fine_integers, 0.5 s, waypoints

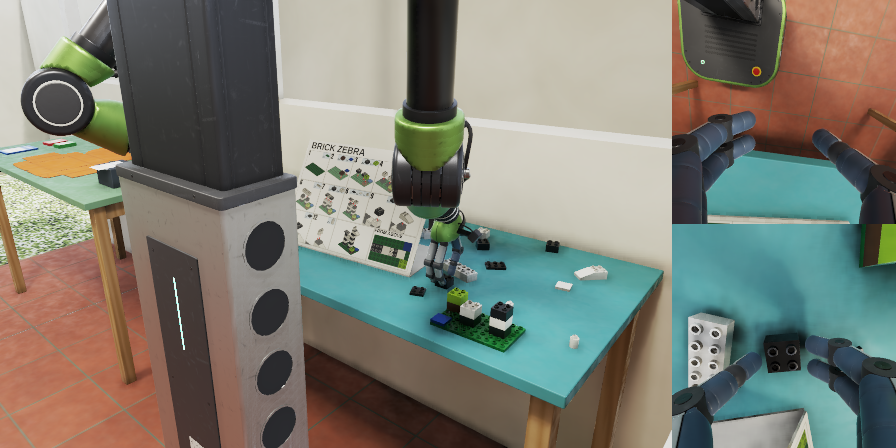R 484 -15 31, -1 0 -100, -100 0 1, 39, tips 0 -28 146, 12 27 147, -12 28 147. L 131 270 137, -1 0 -100, -8 100 0, 50, tips 0 34 145, 12 -33 146, -12 -33 146. Base. Camera -503 -606 581, 68 64 -35, 68 -73 -2
48357,-1494,3127,22202,-22166,-64,3855,0,-2830,14566,1152,2686,14693,-1151,2784,14651,13109,27050,13718,1199,-31332,-24,4956,0,3394,14532,1152,-3272,14644,-1151,-3272,14644,0,0,0

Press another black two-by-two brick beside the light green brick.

48365,-1508,2339,22214,-22187,-56,1382,0,-2009,14564,1152,1847,14620,-1152,1855,14608,13126,27065,13707,1199,-31345,-23,4968,0,3422,14536,1152,-3260,14652,-1151,-3260,14652,-2,-1,0
